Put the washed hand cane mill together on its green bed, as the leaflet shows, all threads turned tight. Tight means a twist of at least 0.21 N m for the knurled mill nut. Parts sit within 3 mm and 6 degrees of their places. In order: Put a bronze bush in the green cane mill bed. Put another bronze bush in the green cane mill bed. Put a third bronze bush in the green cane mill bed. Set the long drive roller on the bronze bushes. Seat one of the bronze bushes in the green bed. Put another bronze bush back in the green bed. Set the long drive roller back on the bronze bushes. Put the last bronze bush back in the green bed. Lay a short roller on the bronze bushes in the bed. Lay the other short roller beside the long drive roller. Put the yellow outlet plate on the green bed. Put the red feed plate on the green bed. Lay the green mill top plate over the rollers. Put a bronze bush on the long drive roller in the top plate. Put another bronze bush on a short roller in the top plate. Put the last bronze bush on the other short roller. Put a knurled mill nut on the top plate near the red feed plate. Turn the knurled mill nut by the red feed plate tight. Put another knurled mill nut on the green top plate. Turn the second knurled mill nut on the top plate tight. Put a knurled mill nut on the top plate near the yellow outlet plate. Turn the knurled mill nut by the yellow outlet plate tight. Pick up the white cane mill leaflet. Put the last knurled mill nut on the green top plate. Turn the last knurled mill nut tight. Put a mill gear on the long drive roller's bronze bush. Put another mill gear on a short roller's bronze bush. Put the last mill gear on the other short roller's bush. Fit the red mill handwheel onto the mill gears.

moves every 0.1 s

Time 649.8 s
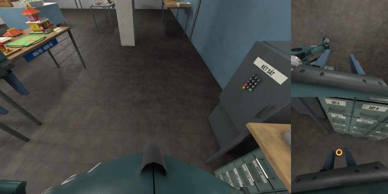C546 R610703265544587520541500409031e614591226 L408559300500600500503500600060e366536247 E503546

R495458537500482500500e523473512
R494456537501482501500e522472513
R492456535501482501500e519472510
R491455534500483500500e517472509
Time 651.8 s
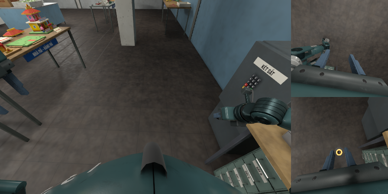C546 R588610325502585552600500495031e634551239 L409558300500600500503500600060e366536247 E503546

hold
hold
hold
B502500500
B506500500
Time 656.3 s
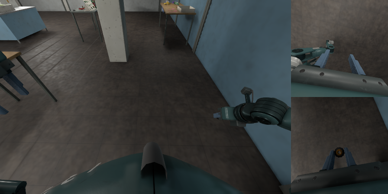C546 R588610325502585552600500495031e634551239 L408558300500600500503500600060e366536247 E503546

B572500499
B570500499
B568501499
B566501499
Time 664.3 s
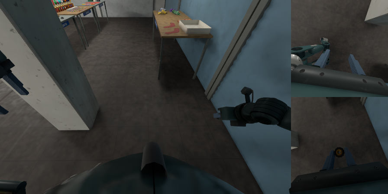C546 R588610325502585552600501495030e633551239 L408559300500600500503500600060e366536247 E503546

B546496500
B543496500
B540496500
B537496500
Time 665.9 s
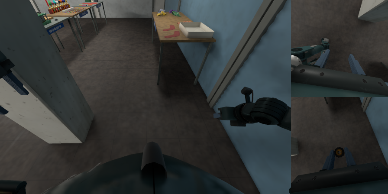C546 R588610325502585552600501495030e633551239 L408559300500600500503500600060e366536247 E503546

hold
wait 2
B501500500
B504499501
B508499502
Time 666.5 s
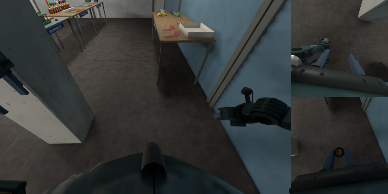C546 R588610325502585552600500495030e634551240 L408558300500600501503499600060e366536247 E503546

B513498503
B517498504
B520497505
B524497505
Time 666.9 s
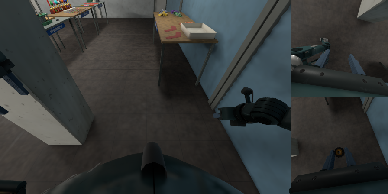C546 R588610325502585552600500495030e634551241 L408558300500600501503499600060e366536248 E503546

B528496506
B532496507
B535495508
B538495509
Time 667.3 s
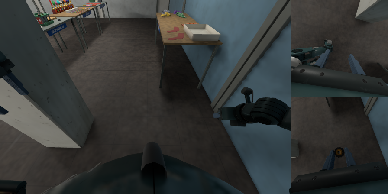C546 R588610325502585552600500495030e634551239 L408559300500600500503500600060e366536247 E503546

B542495510
B546494510
B548494511
B552493512
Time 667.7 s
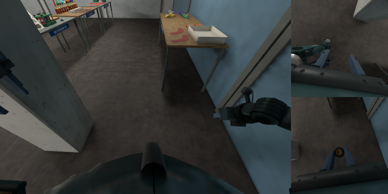C546 R588610325502585552600500495030e634551239 L408558300500600501503499600060e366536247 E503546

B555493512
B557493513
B559493513
B562492514
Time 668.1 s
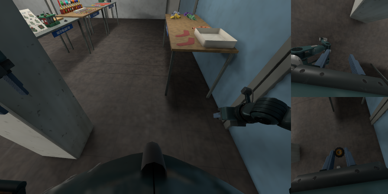C546 R588610325502585552600500495030e634551240 L408558300500600501503499600060e366536247 E503546

B564492514
B566492515
B568491516
B570491516
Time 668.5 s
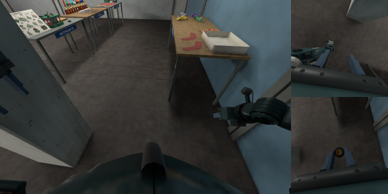C546 R588610325502585552600500495030e634551239 L408559300500600501503499600060e366536247 E503546

B572491516
B573491516
B573491517
B574491517
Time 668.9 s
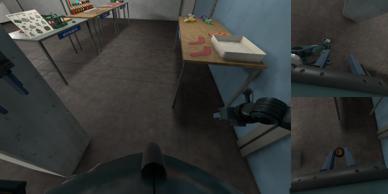C546 R588610325502585552600500495030e634551239 L408558300500600501503499600060e366536247 E503546

B574491517
B574491517
B575491517
B575491517
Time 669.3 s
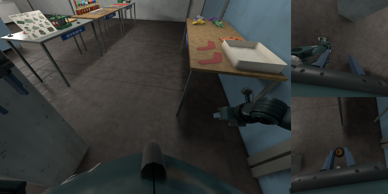C546 R588610325502585552600500495030e634551239 L408558300500600501503499600060e366536247 E503546

B576491517
B575491517
B574491517
B572491517
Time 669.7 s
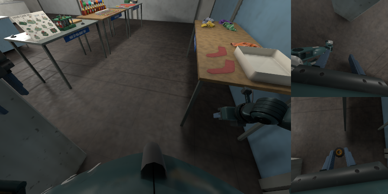C546 R588610325502585552600500495030e634551239 L408559300500600500503500600060e366536247 E503546

B572491516
B571491516
B569491516
B567491515
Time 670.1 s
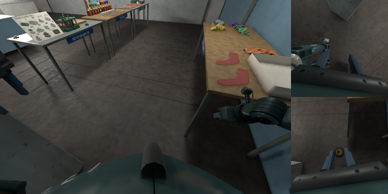C546 R588610325502585552600500495030e633551239 L408559300500600500503500600060e366536246 E503546

B565492514
B564492514
B562492514
B559493514
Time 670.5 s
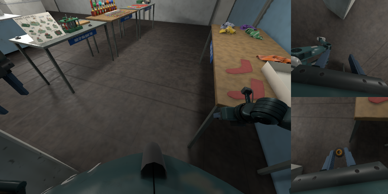C546 R588610325502585552600500495030e634551239 L408559300500600500503500600060e366536246 E503546

B557493513
B554493512
B551493512
B548494511
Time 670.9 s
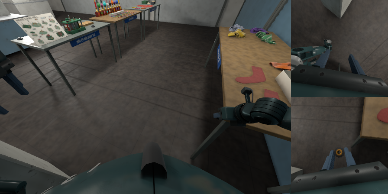C546 R588610325502585552600500495030e633551239 L408558300500600500503500600060e366536247 E503546

B544494510
B542495509
B538495509
B534496508
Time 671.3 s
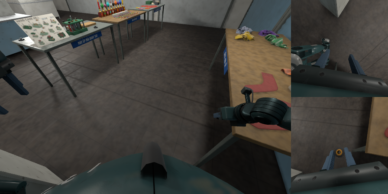C546 R588610325502585552600501495030e633551239 L408559300500600500503500600060e366536246 E503546

B531496507
B527496506
B523497505
B519497504
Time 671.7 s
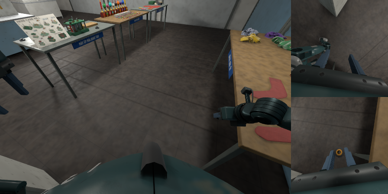C546 R588610325502585552600501495030e633551239 L408558300500600500503500600060e366536247 E503546

B515498504
B512498503
B508499502
hold
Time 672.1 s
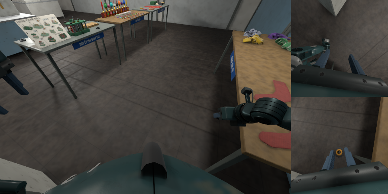C546 R588610325502585552600500495030e634551239 L408559300500600500503500600060e366536247 E503546

B502500500
B504499501
B508499502
B513498503
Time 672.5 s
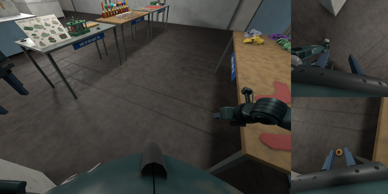C546 R588610325502585552600500495030e634551239 L408558300500600501503499600060e366536247 E503546

B517497504
B521496505
B524496506
B528496506
